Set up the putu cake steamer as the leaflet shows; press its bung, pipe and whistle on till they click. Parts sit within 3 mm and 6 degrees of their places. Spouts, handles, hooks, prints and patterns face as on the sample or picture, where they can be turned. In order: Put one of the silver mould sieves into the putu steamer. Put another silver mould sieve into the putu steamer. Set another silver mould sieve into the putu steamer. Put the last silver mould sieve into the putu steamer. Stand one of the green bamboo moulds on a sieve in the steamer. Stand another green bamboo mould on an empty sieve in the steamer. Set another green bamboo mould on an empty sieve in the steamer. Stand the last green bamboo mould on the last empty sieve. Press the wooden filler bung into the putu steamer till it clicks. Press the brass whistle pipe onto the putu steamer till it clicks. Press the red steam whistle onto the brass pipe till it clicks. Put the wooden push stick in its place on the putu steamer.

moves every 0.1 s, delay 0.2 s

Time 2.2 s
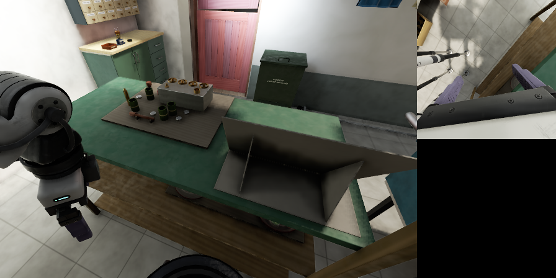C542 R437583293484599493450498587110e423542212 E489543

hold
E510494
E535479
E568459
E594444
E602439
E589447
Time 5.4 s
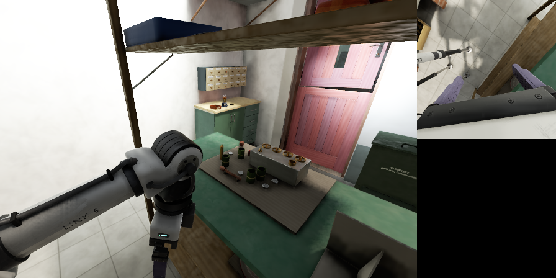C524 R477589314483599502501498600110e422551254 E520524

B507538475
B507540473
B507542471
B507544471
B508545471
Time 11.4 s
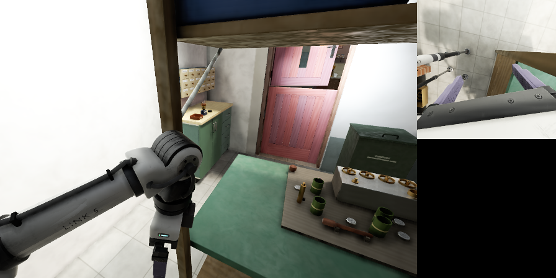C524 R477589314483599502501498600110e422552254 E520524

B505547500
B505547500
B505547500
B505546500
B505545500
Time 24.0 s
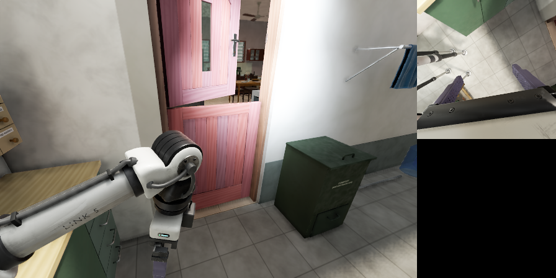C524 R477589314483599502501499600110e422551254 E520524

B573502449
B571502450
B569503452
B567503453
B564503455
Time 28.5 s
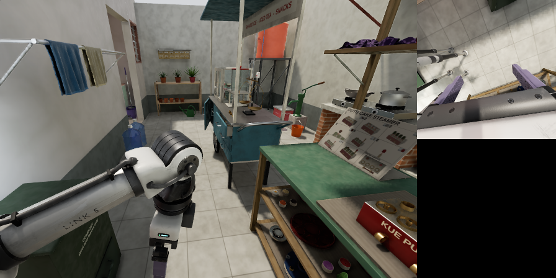C524 R477589314483599502501499600110e422551254 E520524

B523530414
B523529414
B523529414
B523529415
B523529416
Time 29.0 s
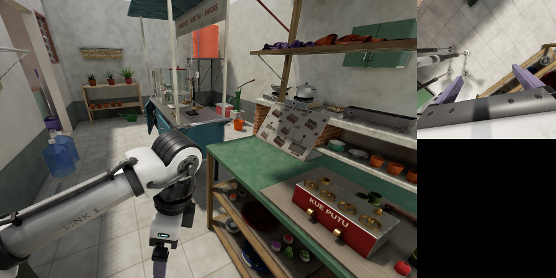C524 R477589314483599502501499600110e422551254 E520524

B522529418
B522528419
B521527422
B521526424
B520525427
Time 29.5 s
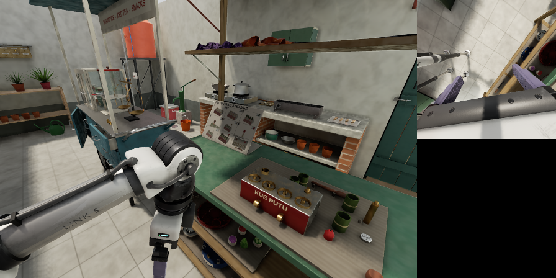C524 R477589314483599502501499600110e422551254 E520524

B519525429
B517524433
B516522436
B516521440
B515520443
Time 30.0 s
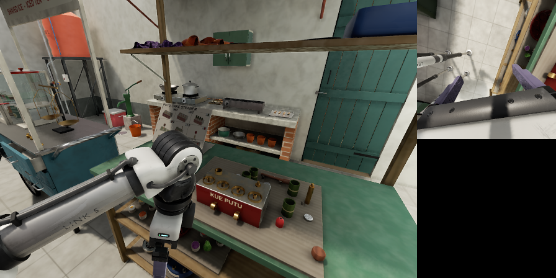C524 R477589314483599502501499600110e422551254 E520524

B514519448
B513517452
B511515456
B510513461
B509512466
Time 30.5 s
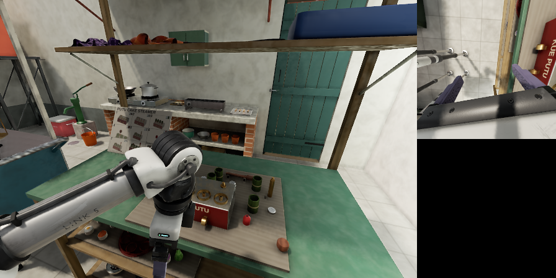C524 R477589314483599502501499600110e422551254 E520524

B507511471
B506509475
B505507480
B504505486
B502503491
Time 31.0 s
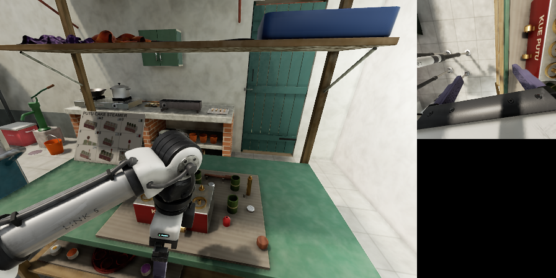C524 R477589314483599502501499600110e422551254 E520524

hold
hold
hold
hold
R506500507501505501460
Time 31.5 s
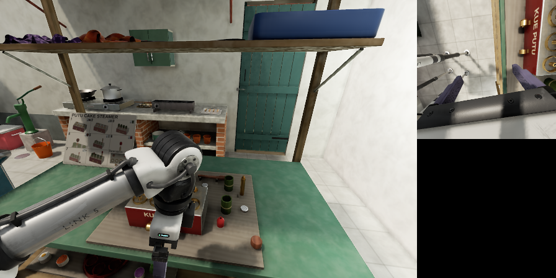C524 R477589314483599502501498600110e422551254 E520524

R513499515503510503460
R520498523505514504460
R524498526505516504500e510491531
R526497527506517504460e512490531
R527495526506517504464e513491531
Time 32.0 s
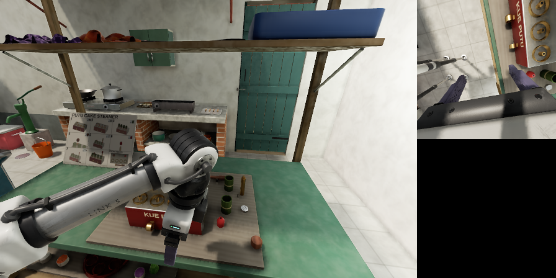C524 R483588321480597509517494598089e424550261 E520524

R527494526506518504500e514493530
R527494525506518505500e514495530
R528493524506518505500e514501533
R529493524506517504500
R530494524506517504500
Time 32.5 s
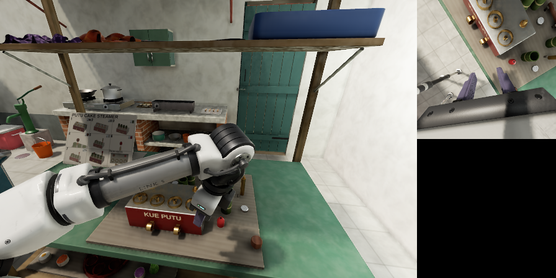C524 R497586335477594526548488587046e431546278 E520524

R530494523506518504500
R530496522506518505500e516503527
R530500522506517504500
R529506523506517504500
R528511523506518504500
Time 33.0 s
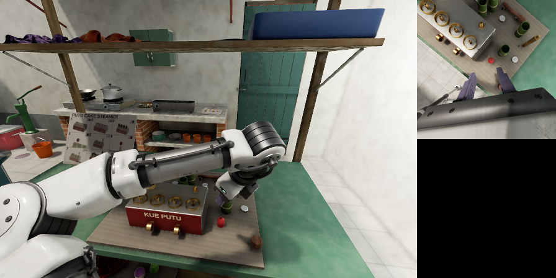C524 R513583347480589542574485566046e439546294 E520524

R524517522506518505500
R521521521506518505500e506509512
R517525520506518504500e502513509
R514527519506518504500e499516507
R512529519506517504500e497518506
